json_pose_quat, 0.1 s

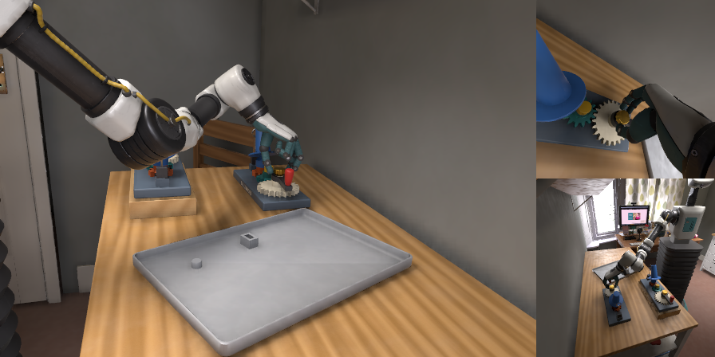R 477 -596 84, -4 -2 -100, 9 -100 1, 29, tips 15 26 124, 24 69 125, 5 69 125, -10 42 56, -22 42 51. Base. Camera -493 -558 354, 96 -1 -29, 0 -100 4
{"arm": {"position": [0.477, -0.596, 0.084], "rotation": [0.008, 0.999, 0.045, -0.021], "gripper": 0.029, "thumb": [0.015, 0.026, 0.124], "index": [0.024, 0.069, 0.125], "middle": [0.005, 0.069, 0.125], "ring": [-0.010, 0.042, 0.056], "little": [-0.022, 0.042, 0.051]}, "base": [0.000, 0.000, 0.000]}

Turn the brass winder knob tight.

{"arm": {"position": [0.475, -0.597, 0.084], "rotation": [0.009, 0.952, 0.306, -0.015], "gripper": 0.030, "thumb": [0.015, 0.024, 0.124], "middle": [0.005, 0.070, 0.125], "ring": [-0.010, 0.041, 0.058], "little": [-0.022, 0.041, 0.053]}}
